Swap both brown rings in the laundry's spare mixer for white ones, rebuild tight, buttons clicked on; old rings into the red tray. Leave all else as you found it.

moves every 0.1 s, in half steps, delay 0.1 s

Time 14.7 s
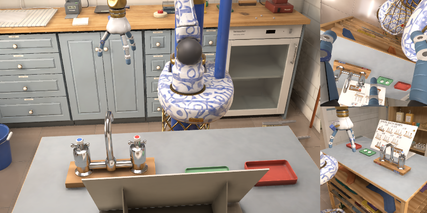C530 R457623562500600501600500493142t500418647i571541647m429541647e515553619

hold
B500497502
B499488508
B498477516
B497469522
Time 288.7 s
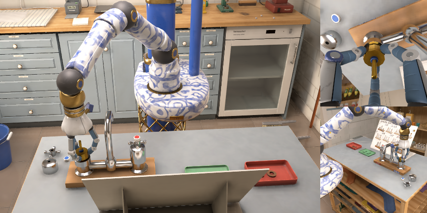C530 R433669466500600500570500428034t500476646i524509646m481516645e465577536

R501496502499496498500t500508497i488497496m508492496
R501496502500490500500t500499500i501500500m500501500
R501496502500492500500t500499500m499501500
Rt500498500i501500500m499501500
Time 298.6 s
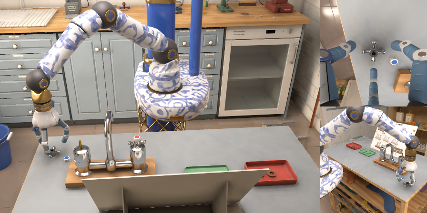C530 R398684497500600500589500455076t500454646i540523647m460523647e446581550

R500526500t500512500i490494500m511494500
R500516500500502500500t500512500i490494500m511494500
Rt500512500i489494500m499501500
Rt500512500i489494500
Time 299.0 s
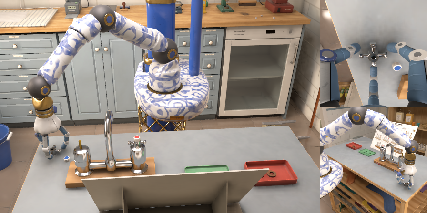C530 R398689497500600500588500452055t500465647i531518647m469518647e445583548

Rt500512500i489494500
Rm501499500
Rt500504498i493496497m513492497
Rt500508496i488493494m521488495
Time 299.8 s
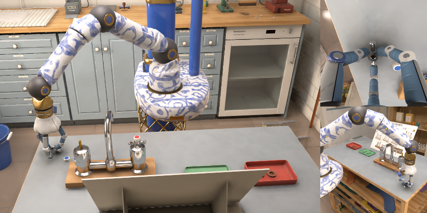C530 R398689497500600500588500452030t500481645i516506644m472517647e445583548

hold
Ri491498496
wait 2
R500486500
R504470498
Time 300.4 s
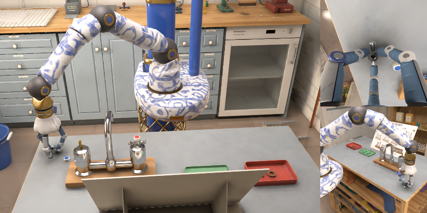C530 R398689497500600500588500452029t500482645i516506644m472517647e445583548

R512448492
R521430484500498500500
R533420471t500508496i489498495m518488493
R544420462500498500500t500509496i487497494m519487492
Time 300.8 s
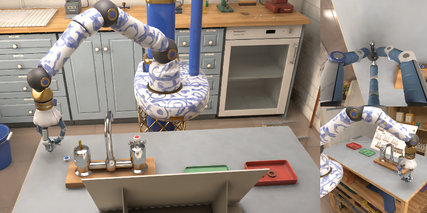C530 R400679495500600500588500452029t500482645i516506644m472517647e449578550

R552426456500498500500t500511495i485496493m521486491
R557430451500498500500
R559436448502498499500
R561440447502496499500
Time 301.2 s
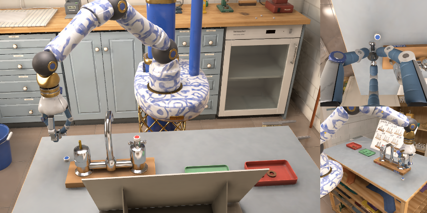C530 R411662486499600499588500453028t500482645i515505644m472516647e457572548

R565444445
R565450445499498498500
R559464448
R552478456500498500500
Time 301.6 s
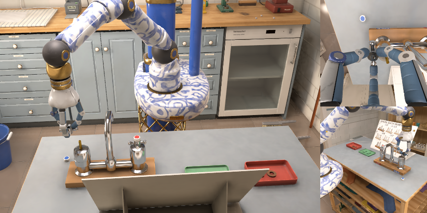C530 R425650473500600500589500455028t500482645i515505644m472516646e463571544

R535498470
R517514485
R506520493
R502520499
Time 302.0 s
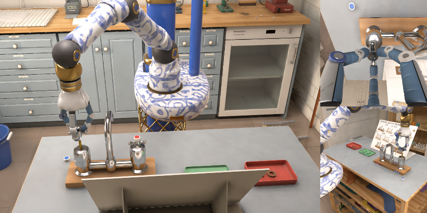C530 R433648467499600500590501456028t500482645i515505644m472516646e466573540

R500518500
R498514501
R500508500
R500502500
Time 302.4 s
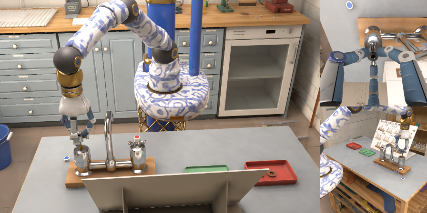C530 R433653466500600500590500456028t500482645i515505644m472516646e466574539

hold
hold
R500512500
R500526500
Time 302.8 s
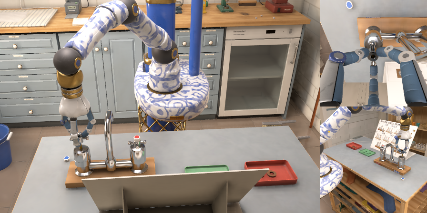C530 R433654466500600500590500456028t500482645i515505644m472516646e466574539

R500530500
R500526500t500508497i490498496m517490494
R501514502t500503499i496499499m506497499
R500504500t500499500i501500500m499500500
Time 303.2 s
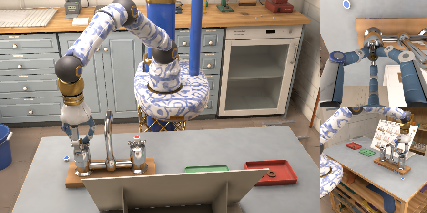C530 R433660466500600500590500456028t500482645i515505644m472517647e465575538

Ri501501500m499500500
Rt500498500i502501500m499500500
Rt500497500i502502500m499500499
Rt500491501i507505501m496502500
Rt500482501i515511502m490505499
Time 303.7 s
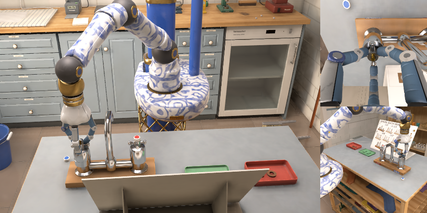C530 R433660466500600500590500456033t500480645i517506644m469518647e465575538

Rt500480501i518513502m488506499
Rt500486501i516513502m493504500
Rt500494501i508506501m498501500
Rm502499500
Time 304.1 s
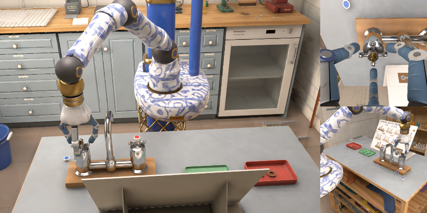C530 R433660466500600500590500456068t500460646i534519646m459523646e465575538

Rm504498500
Rm504498500
Ri499500500
Rm502499500
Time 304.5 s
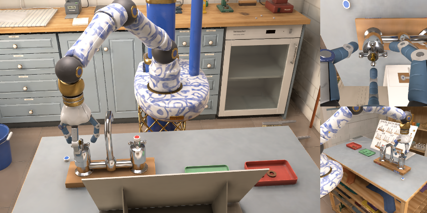C530 R433660466500600500590500456069t500458647i536521647m461522647e465575538

hold
R500496500
R500484500
R501470502
R499460503
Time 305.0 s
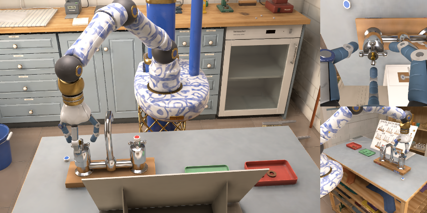C530 R433658466500600500590500456067t500458647i536521647m464521647e465575538

R496456506t500503500i498498500m502499500
R484466518t500509500i493496500m507496500
R467482533t500512500i490494500m510494500
R450506550t500513500i489494500m510494500
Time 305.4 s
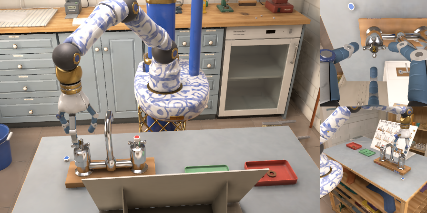C530 R432650468500600500590500456062t500462647i534519647m465520647e466572541

R442526560t500511500i489494500m511494500
R442550560t500506500i495497500m505497500
R449568551t500504500i495497500m505497500
R461582538t500503499i497498499m502498499
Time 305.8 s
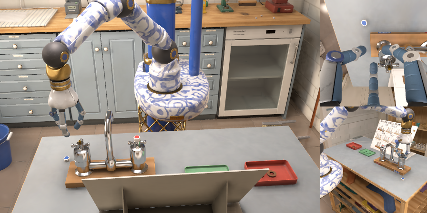C530 R420656480500600500590500456035t500476647i522513647m477513647e461570547

R470592530t500508497i491495496m509495496
R481590520t500502499i498499499m502499499
R490586511t500498501i501501501m500500501
R495566504
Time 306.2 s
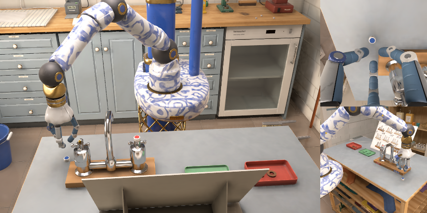C530 R413675487500600500590500456022t500481645i516509644m483510644e455575547

R498542501i502501501
R500520500
hold
hold
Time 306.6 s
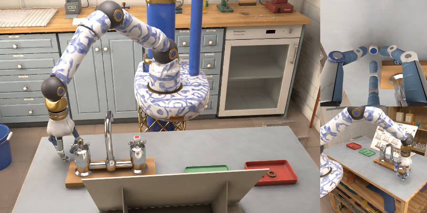C530 R413685488500600500590500456029t500477647i519511646m480511647e452579544

hold
R500500500500502500500
hold
R500510500
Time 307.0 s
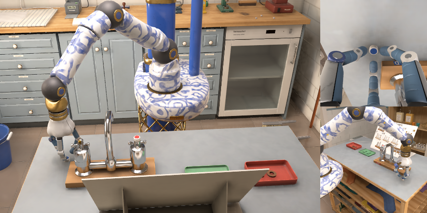C530 R413686488500600500589500455029t500477647i519511646m480511647e453579544

R500520500t500503500i498499500m502499500
R500526500t500506500i496498500m504498500
R500524500m504498500
R502516499t500505500i496498500m505497500
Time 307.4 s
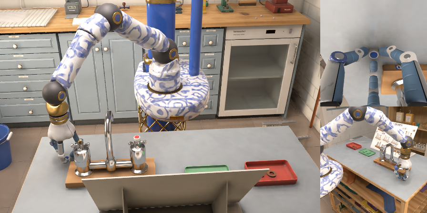C530 R413689488500600500589500455025t500480647i518510646m481511647e452581543

Rt500504498i496498498m504498498
Rt500512494i486492492m514492492
R500502500t500519490i478487486m523487485
R500498500i478487486
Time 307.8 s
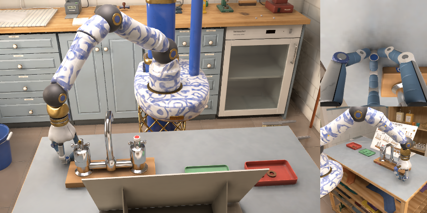C530 R413691488500600500589500455016t500485646i514508645m486509646e451582543

R500486500t500519490i477487485m524486484
R500468500t500518490
R502444499t500517490i478488486m523487485
R506424495t500516491i479488486m522487486
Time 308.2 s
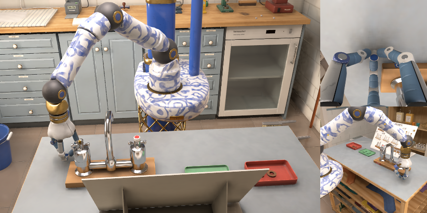C530 R413686488500600500589500455014t500486645i513508645m486508645e452580544

R513410490
R518404483
R527408474
R537414465
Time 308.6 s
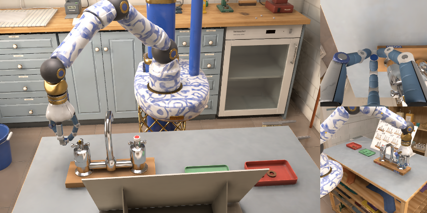C530 R416666484500600499589500455014t500486645i513508645m486508645e457573547

R545424455i479488487m521488486
R552436447
R553458444
R550476448
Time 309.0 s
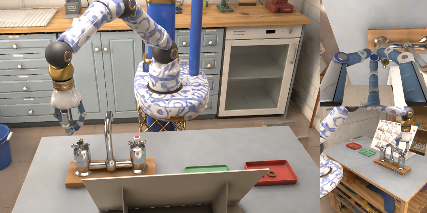C530 R424652475500600500589500455014t500486645i513508645m486508645e464570545

R536496463
R519510480
R507520492
R501522497
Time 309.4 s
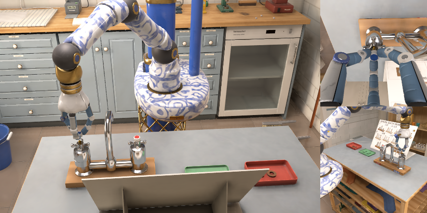C530 R432650467500600500589500455014t500486645i513508645m486508645e466573540

R500518500
R498514501
R498508501
R500504500
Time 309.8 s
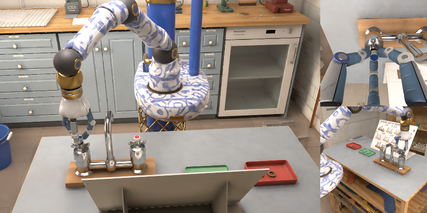C530 R433654467500600500589500455014t500486645i513508645m486508645e466574539

hold
hold
R500504500
R500508500
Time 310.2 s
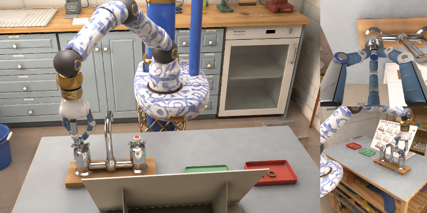C530 R433655467500600500589500455014t500486645i513508645m486508645e466574539

R500510500i479489487m521488487
R500512500
hold
hold
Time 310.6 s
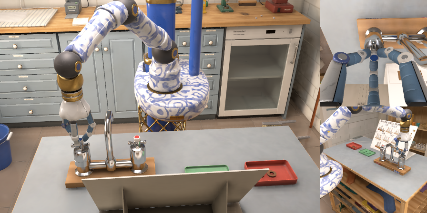C530 R433656467500600500589500455014t500486645i513508645m486508645e466574539

R501502502
R501498502
R501496502
R501492502
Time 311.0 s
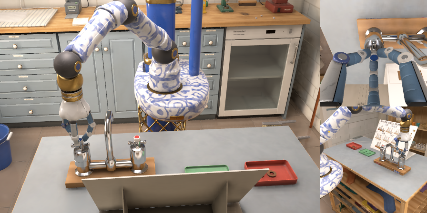C530 R433656467500600500589500455015t500486645i513508645m486508646e466574539

hold
hold
R502494499500498500500t500511494i484492491m516490490
Rt500504498i495497497m506497497
R501494502t500499500i501500500m500501500
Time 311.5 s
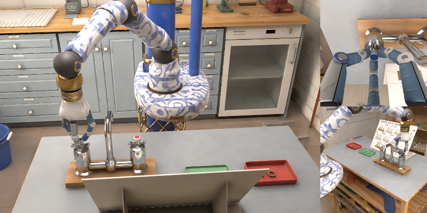C530 R433656467500600500589500455015t500486645i513508645m486509646e466574539

Ri501501500m499501500
Rt500499500i501501500m499501500
R500498500t500498500i502501500m499501500
Rt500498499m499501499
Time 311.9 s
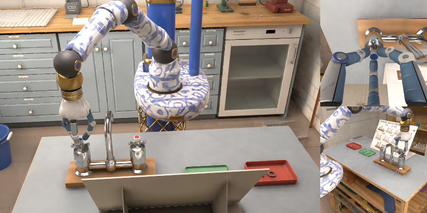C530 R433655467500600500590500456019t500484646i515509646m483510646e466574539

R500498500i501501500
R500486500t500492500i506503500m494503500
R501472502t500486501i511506501m489506501
R502452508t500482501i516509501m485508501
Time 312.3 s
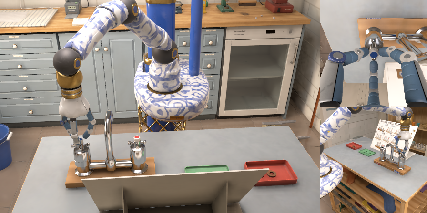C530 R433653467500600500590500456028t500478646i518511646m480512646e466574539

R499436516
R496428535
R498432552t500497500
R498444561
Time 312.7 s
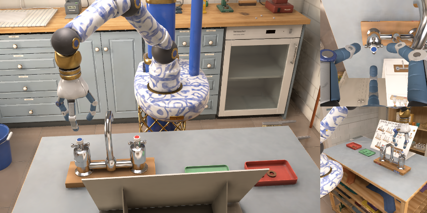C530 R432639472500600500590500456059t500463646i532519647m467519647e468568544

R496458557
R496476544
R498492529
hold
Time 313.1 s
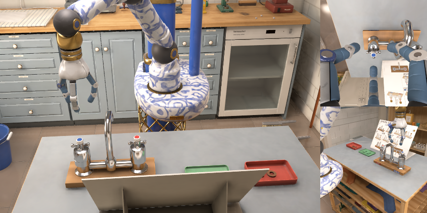C530 R432632482500600499590500456060t500462646i533519647m467519647e471561554

R499500503
hold
hold
hold
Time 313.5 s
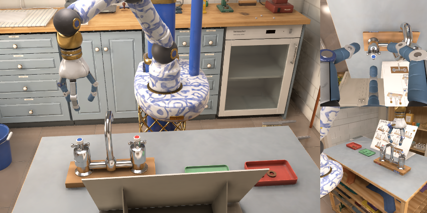C530 R432632484500600500590500456060t500462646i533519647m467519647e471560555

hold
hold
hold
hold
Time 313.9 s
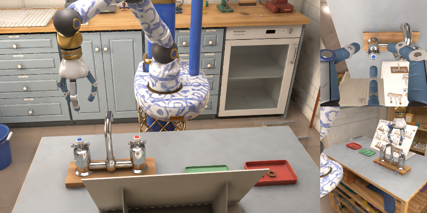C530 R432632484500600500590500456060t500462646i533519647m467519647e471560555

hold
hold
hold
hold
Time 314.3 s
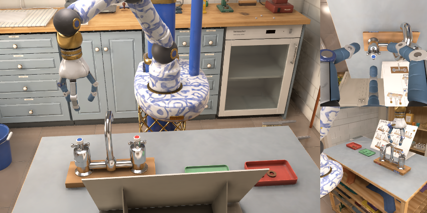C530 R432632484500600500590500456060t500462646i533519647m467519647e471560555

done
